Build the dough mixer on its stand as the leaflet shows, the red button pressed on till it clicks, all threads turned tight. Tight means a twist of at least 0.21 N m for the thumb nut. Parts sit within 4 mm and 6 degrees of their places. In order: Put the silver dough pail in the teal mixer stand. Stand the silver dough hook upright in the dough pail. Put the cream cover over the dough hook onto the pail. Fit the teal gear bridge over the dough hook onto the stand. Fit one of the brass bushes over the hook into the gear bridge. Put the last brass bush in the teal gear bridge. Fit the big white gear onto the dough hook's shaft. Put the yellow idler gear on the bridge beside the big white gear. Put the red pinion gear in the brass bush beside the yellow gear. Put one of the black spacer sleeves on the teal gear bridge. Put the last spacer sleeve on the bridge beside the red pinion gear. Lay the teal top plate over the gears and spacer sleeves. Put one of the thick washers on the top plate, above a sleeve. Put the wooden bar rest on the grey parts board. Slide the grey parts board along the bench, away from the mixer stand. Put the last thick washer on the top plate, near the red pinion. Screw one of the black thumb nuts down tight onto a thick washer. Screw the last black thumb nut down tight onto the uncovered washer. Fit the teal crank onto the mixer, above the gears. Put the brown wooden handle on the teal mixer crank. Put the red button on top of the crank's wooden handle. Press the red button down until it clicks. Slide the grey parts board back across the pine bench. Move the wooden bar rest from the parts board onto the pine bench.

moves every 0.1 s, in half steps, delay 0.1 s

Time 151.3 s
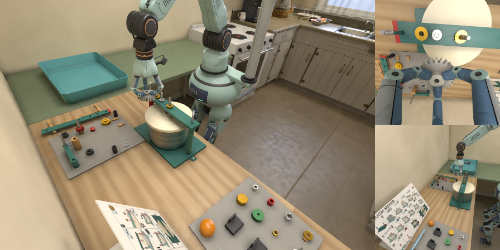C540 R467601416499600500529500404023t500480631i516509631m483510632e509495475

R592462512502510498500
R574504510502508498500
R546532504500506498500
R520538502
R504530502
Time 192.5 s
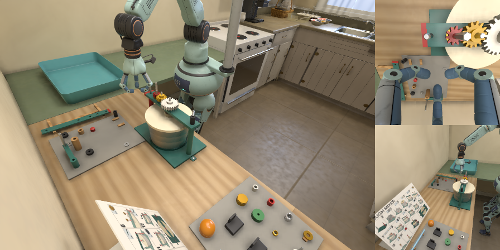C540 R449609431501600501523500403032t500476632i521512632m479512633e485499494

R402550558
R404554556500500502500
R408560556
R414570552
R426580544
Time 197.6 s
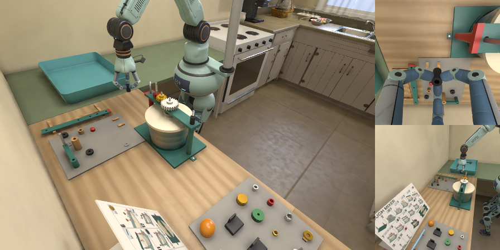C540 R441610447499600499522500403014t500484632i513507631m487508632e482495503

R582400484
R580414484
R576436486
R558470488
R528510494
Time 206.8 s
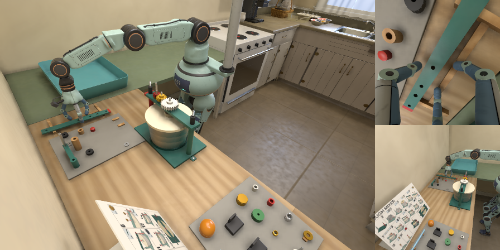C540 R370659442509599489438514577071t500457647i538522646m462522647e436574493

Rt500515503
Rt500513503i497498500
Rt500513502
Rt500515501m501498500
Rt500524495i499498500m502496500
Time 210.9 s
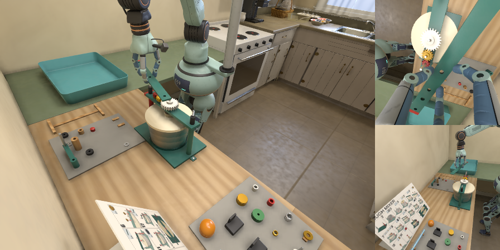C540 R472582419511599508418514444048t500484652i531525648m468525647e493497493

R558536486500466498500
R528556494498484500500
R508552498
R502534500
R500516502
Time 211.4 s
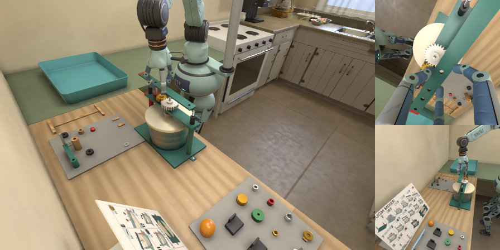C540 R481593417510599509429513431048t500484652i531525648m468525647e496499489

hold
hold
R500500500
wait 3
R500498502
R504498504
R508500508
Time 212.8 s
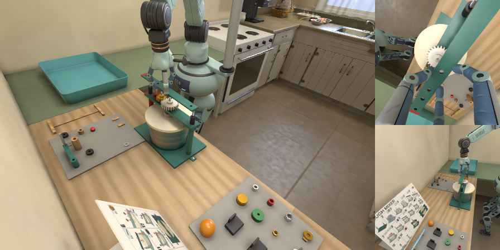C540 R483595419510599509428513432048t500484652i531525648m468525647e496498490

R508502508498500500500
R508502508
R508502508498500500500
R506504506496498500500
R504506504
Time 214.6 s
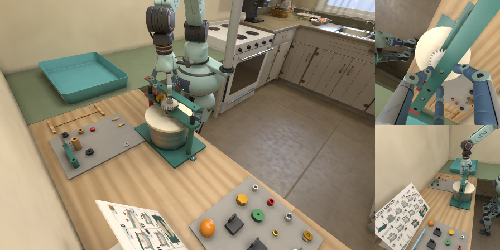C540 R486598422510599506429511431048t500484652i531525648m468525647e497496493

R500510500
R500508502
R500506502
R500506500498502500500
R500504500
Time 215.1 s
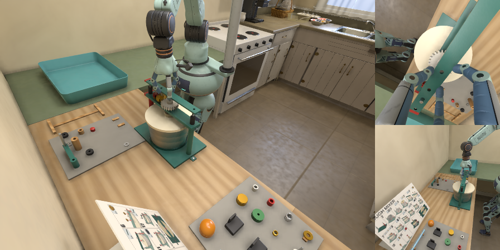C540 R486601422510599506429511431048t500484652i531525648m468525647e497497492

R500502500500500500500
hold
hold
hold
R500502500
R500506500500500502500
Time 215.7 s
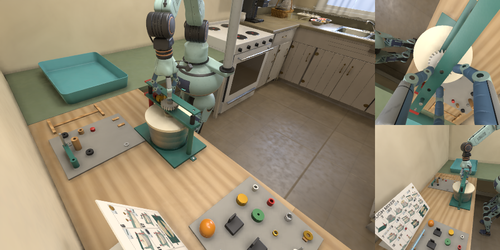C540 R486602422510599505429511431048t500484652i531525648m468525647e497497492

R500508500
R500506500
R500506500
R500506500
R500506500
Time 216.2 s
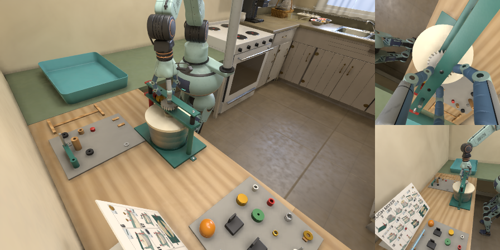C540 R486604422510599505428511431048t500484652i531525648m468525647e497497491

R500506500
R500508500
R500508500
R500508500
R500508500
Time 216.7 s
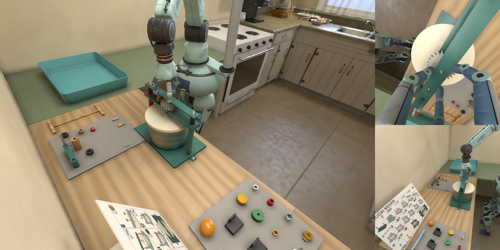C540 R486606422510599505428511431048t500484652i531525648m468525647e497498490

R500508500
hold
hold
R500500500502500500500t500507496i499495499m501495500
Rt500502499i500498500m500498500
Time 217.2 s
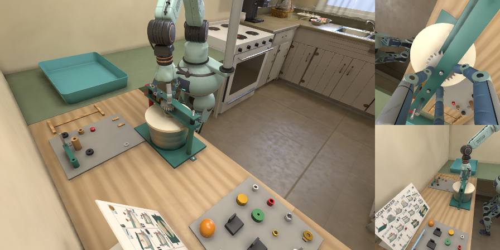C540 R486607422509599505428511431048t500484652i531525648m468525647e497498489

R498500498t500499500i501500500m499500500
R498500498t500498501i503502500m497501500
R498500498m497501500
R498500498i503501500
R498500498t500491499i504499500m496500500
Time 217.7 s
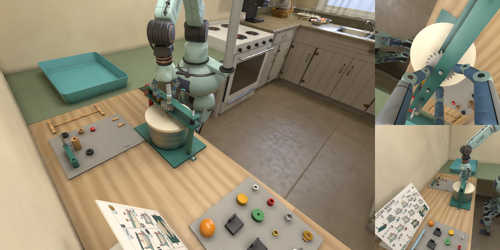C540 R485607421509599506428511431054t500479652i533527647m466526647e496499489

R498500498t500483498i505499500m496499500
R498498498t500484498i504499500
R500494498t500486497i504499500m496499500
R500484500t500490497i503499499
R500476500t500492497i503499499m497499500
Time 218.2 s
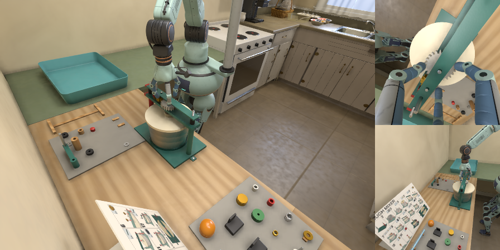C540 R485606421510599506428511431072t500461650i539525647m461525647e496499489

R500466500t500494498
R500460500t500496499
R500472500
hold
Rt500499499
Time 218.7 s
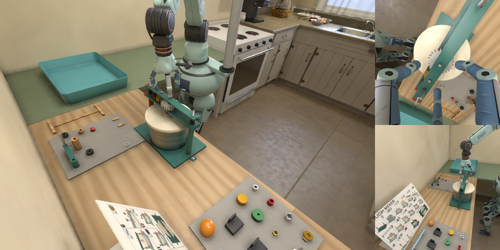C540 R485599421509599506428511431078t500453647i541524647m459524647e497497492

hold
R500498500t500506496i495496497m505497496
R498484500498498500500t500511492i490493490m510494489
R494472498498494500500t500512491i490494490m510494489
R476480492496480502500t500513489i489494489m510494489
R456502482494460502500t500510493i490494494m510494494
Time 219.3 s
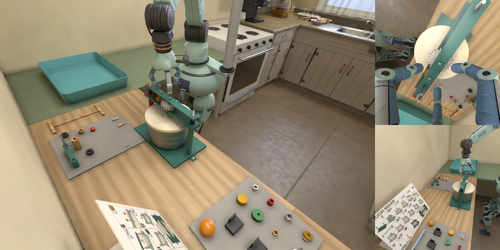C540 R484595421509599505430510430058t500462640i532518639m469518638e497496493

R432536470494446502500
R414568462494438502500i498499499m503498499
R408586462494440504500t500502500i497499500m502499500
R408590462492442504500t500503500i498499500
R414592464492444504500t500499501i490494495m509495496
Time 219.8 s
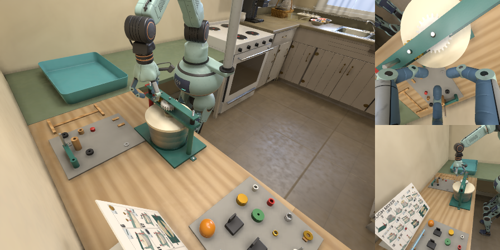C540 R465607413506600504471505404038t500472633i523514633m477513633e489506483

R418596466494446504500t500502500i499499500m501499500
R422602466496446506500i501500500
R430606470496448506500t500502499
R450604480496458504500
R470596488496470504500
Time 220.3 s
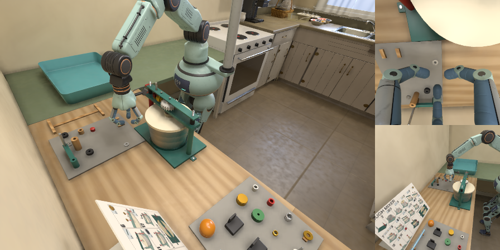C540 R442637403501600501526501403032t500475633i521512632m479512632e474533469

R488570494
R498546498498496502500
R500524500
hold
hold
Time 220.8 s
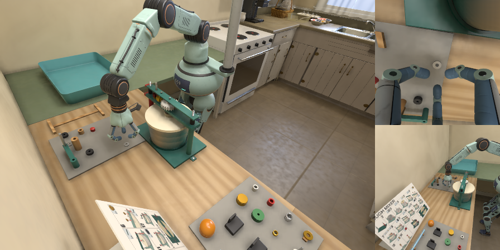C540 R439651402500600500536500407033t500475633i521512632m479512633e473540466

hold
hold
R500514500
R500530502500502500500
R500542502
R500548500
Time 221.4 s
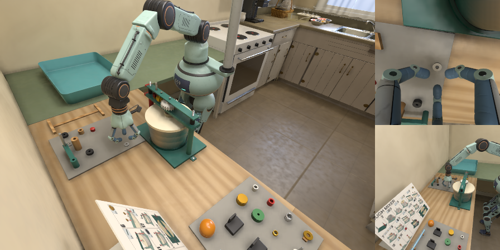C540 R439654402500600500535500406033t500475633i521512632m479512633e472542466

R500544500
R500530500
R500518500500500500500
R500512502
hold
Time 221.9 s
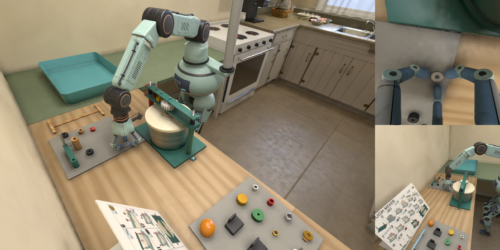C540 R439664402500600500535500406033t500475633i521512632m479512633e471549464

hold
hold
Rm499501500
hold
hold
Rt500505500i496498500m504498500
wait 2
Rt500503500i496498500m504498500
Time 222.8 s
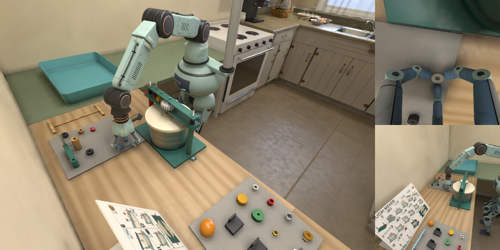C540 R439664402500600500535500406025t500480632i518510632m482511632e471549464

Rt500503500i496498500m504498500
Rm504498500
Rt500503500i496498500m504497500
Rt500500499i499499499m501499499
Rt500502498i496498497m503498497
Rm504498497
R500496500t500503499i495497498
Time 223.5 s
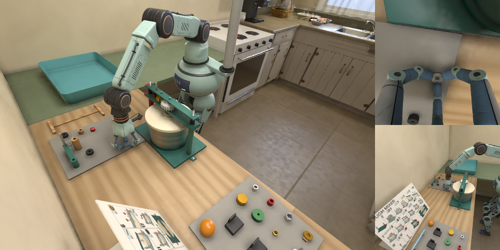C540 R439664402500600500535500406019t500482632i515509632m485509632e471549464

R500490500i496497498
R500476498t500504499i495497498m504497498
R502458498t500504497i495497496m505497497
R508436498t500505497i494496496m506496497
R518418498500502500500
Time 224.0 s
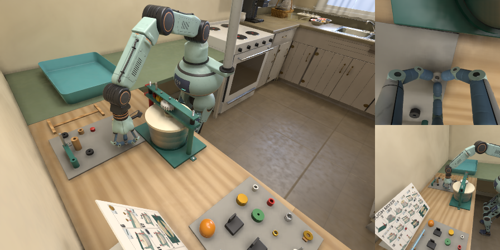C540 R439659402500600500535500406018t500482633i514508632m486508632e472545465

R536406494
R556402492500504500500
R572402490502504500500
R582406488502504498500
R586412488502504498500
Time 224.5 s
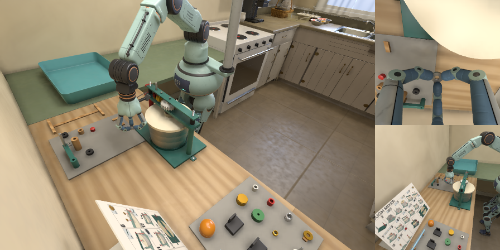C540 R451633400499600500532500405018t500482632i514508632m486508633e481527469

R588414486500504500500
R590418486500504500500
R592422486500504498500
R596424486502504498500
R598424486502504498500
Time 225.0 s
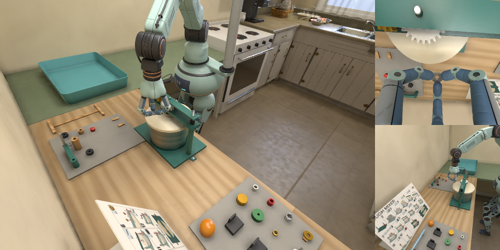C540 R476610397499600500529500404018t500482632i514508632m486508633e494513474

R600428486500504498500
R602432486500506500500
R594460486500506500500
R576504488500504498500
R548534492500504498500
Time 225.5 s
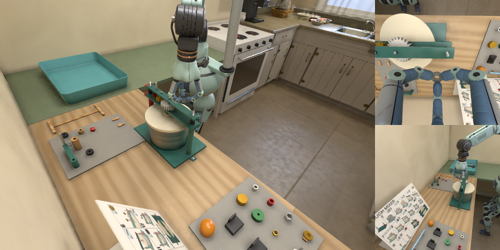C540 R503592393499600500524500403018t500482632i514508632m486508633e507507477

R520540496
R504528500
R498512502i494495496m506496495
R498502500
hold
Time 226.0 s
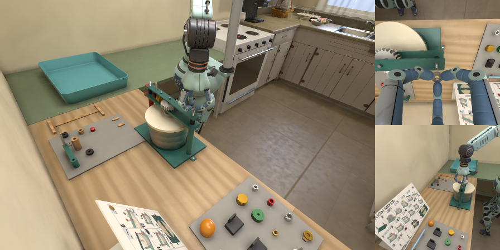C540 R510600392500600500522500402018t500482632i514508632m486508632e509510474

hold
R500500500
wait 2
R502502502
R502506502502498500500
R504508504
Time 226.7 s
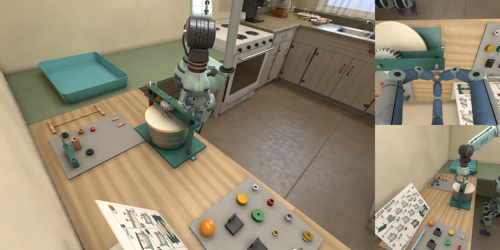C540 R510600392500600500522500402018t500482633i514508632m486508632e509510474

R504510504504500500500
R504510504
R502512504502500500500
R502512504
R502510502
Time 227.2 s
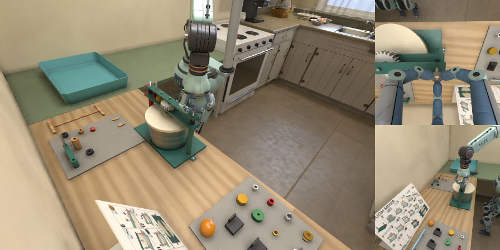C540 R511602393500600502523502403018t500482633i514508632m486508632e510511473

R500508500
R500508500
R500498500t500506496m505495496
hold
hold
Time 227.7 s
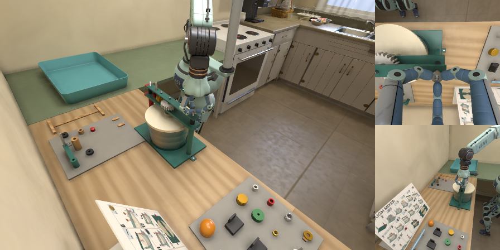C540 R511604394500600503523502403018t500482633i514508632m486508632e510511473

hold
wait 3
R500502500
R500502500502500498500
R498502500
R498502500500500500500
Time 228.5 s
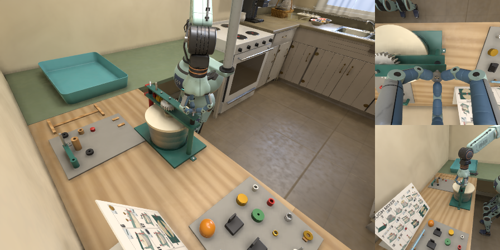C540 R511604394501600503523503403018t500482633i514508632m486508632e510511473

R498502498
hold
R500502498
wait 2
R502500498
Ri495495495m505496497
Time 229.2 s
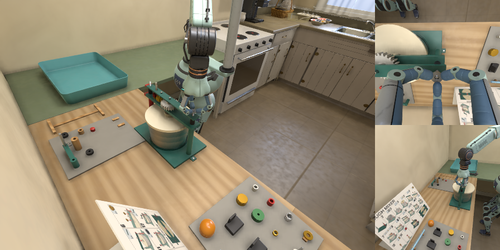C540 R511604394501600503523503403018t500482633i514508632m486508632e510512473

R502502500
R500502502
hold
hold
R498502502
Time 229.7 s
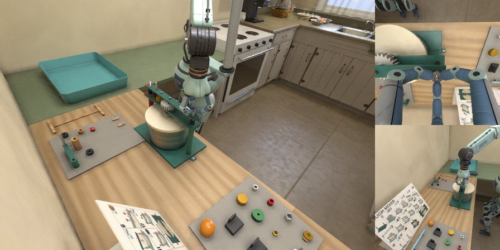C540 R511605394501600503523503403018t500482632i515507632m485508632e510511473

hold
hold
R500502498
hold
Ri494497497m505495496
hold
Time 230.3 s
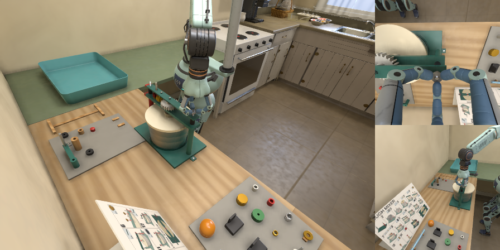C540 R511605394501600503523503403018t500482632i515507632m485508632e510512473

hold
hold
R500506500
R500510500
R500512498
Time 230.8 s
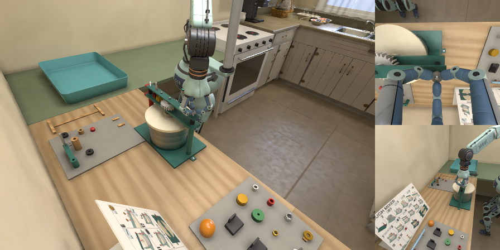C540 R511606394501600503523503403018t500482632i514507632m485507632e510512472

R500512498
R498512500
R498510500
hold
hold
